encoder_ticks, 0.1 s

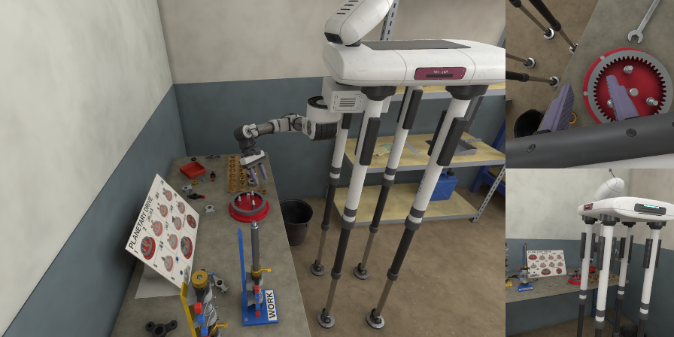R joints 79 70 -92 135 -76 96 -76, 493 21 147, -35 35 -87, 70 71 0, 44. Torso joints 656. Base. Camera 434 1014 845, 8 -84 -54, -100 -7 -3
2947,2845,1000,3584,1180,3144,1183,44,656,0,0,2048

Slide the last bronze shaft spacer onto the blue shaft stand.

2992,2869,929,3514,1193,3158,991,44,654,0,0,2048
